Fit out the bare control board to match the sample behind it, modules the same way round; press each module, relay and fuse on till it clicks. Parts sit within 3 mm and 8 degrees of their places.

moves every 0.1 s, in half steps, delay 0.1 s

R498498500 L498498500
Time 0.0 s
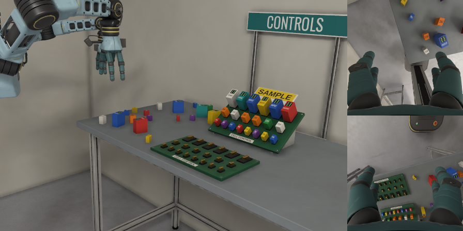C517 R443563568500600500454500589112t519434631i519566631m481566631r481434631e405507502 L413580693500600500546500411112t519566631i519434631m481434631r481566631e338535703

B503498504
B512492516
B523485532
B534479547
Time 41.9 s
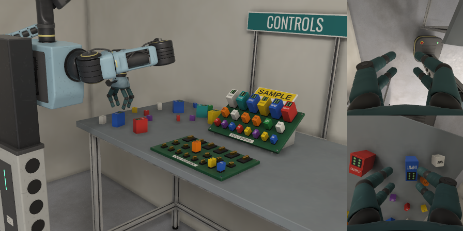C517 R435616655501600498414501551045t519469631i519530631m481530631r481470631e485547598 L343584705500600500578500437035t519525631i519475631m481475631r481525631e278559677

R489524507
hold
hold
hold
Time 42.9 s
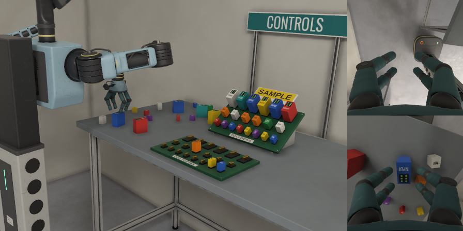C517 R435618656500600500414500551045t519469631i519530631m481530631r481470631e485549600 L343584704500600500578500437035t519525631i519475631m481475631r481525631e278559677

hold
R501516496
R499530494500502500500
R499536494
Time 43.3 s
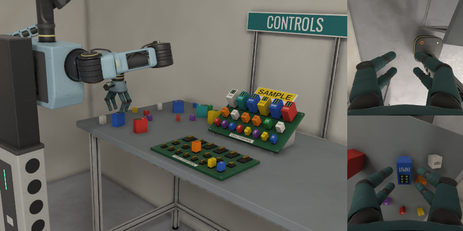C517 R435621656500600500414500551045t519469631i519530631m481530631r481470631e485550600 L343584704500600500578500437035t519525631i519475631m481475631r481525631e278559677

R499530496t500506500i500495501m500494501r500506500
R500518498t500512500i500489501m500488501r500512500
R500510498t500513500i500488500m500488500r500512500
Rt500504499i500494499m500494499r500506499
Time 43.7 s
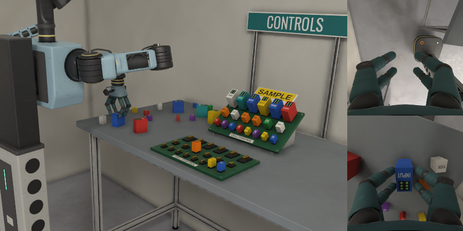C517 R434625655500600500414500551028t519479632i519523632m481523632r481478632e485552600 L343584704500600500578500437035t519525631i519475631m481475631r481525631e278559677

Rt500517493i500474489m500474489r500526489
Rt500529484i500457474m500457473r500542474
Rt500535479i500451464m500451463r500549464
Rt499533480
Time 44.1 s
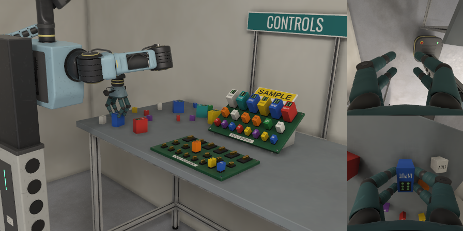C517 R434625656500600500414500551025t519481630i519522631m481521631r481480630e485552600 L343584704500600500578500437035t519525631i519475631m481475631r481525631e278559677

R501496496t499532481r500547465
R503482494
R509462491
R529436478500504500500
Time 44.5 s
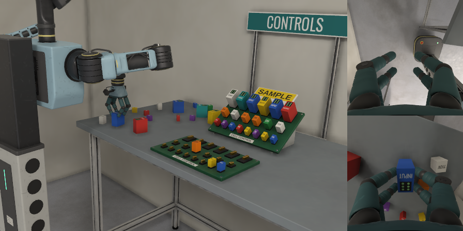C517 R435623655500600500414500551025t518481630i519522631m481521631r481480630e485551599 L343584704500600500578500437035t519525631i519475631m481475631r481525631e278559677

R551416460500506500500e528460437
R578410439500508500500e539458404
R600414426500510502500e540468380
R616430416498512502500e535484365
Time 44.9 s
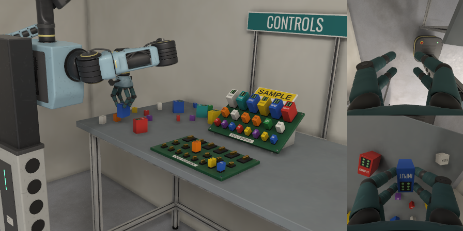C517 R446608647499600501416499555024t518481630i519522631m481521631r481480630e491545584 L343584704500600500578500437035t519525631i519475631m481475631r481525631e278559677

R624448411498512500500e526498360
R629464410498510500500
R633478408498510500500
R635490406498508500500
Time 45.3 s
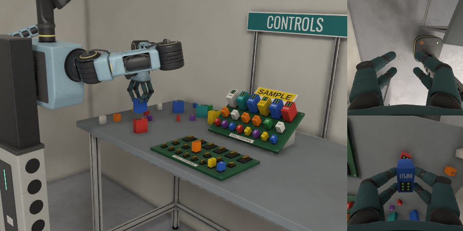C517 R471601630498600501421498561024t518481630i519522631m481521631r481480630e495546559 L343584704500600500578500437035t519525631i519475631m481475631r481525631e278559677

R635498404498508498500
R635504404498508498500
R633508404498510498500
R633512406498510498500
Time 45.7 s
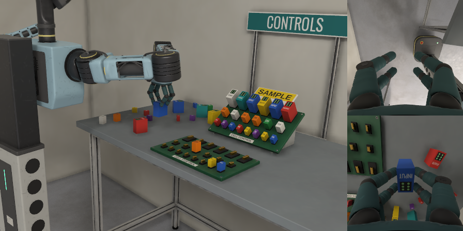C517 R491601616498600501423498564024t518481630i519522631m481521631r481480630e491552539 L343584704500600500578500437035t519525631i519475631m481475631r481525631e278559677

R633516406498508498500
R635518406499508496500
R633522406499508496500
R631526408499508496500
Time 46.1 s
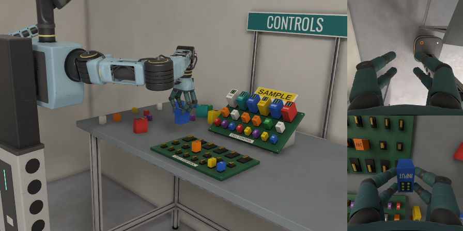C517 R514604600499600501426498568024t518481630i519522631m481521631r481480630e486556529 L343584704500600500578500437035t519525631i519475631m481475631r481525631e278559677

R622532413500508498500t500532482
R604540427500508498500
R580544442
R551544462499504496500
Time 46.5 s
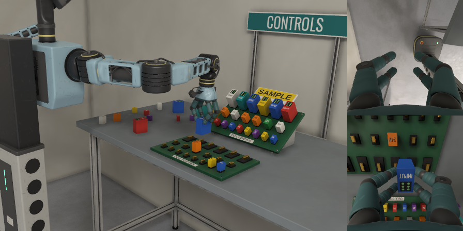C517 R532611587498600502429498571024t519481630i519522631m481521631r481480630e485557527 L344584704500600500578500437035t519525631i519475631m481475631r481525631e278559677

R527538479
R509526491
hold
hold
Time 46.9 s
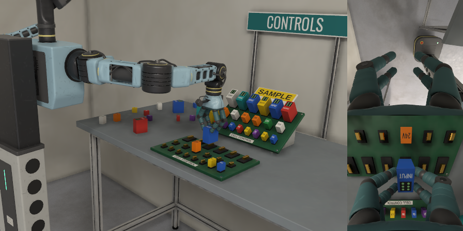C517 R536616584500600501430499571024t519481630i519522631m481521631r481480630e485557527 L343584704500600500578500437035t519525631i519475631m481475631r481525631e278559677

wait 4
R496498499
R496496501
hold
Rt500531483i499452463m499452463
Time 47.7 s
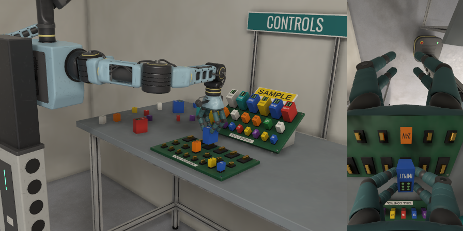C517 R536616584500600501430499571024t519481630i519522631m481521631r481480630e485557527 L343584704500600500578500437035t519525631i519475631m481475631r481525631e278559677

hold
hold
R498504498502500500500
R498510498504500502500
R498518498
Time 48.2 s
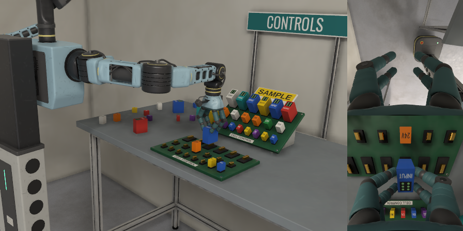C517 R536617584500600502430498571024t519481630i519521631m481521631r481480630e485557527 L343584704500600500578500437035t519525631i519475631m481475631r481525631e278559677

R498522498
R498526498
R498528500
R498526498
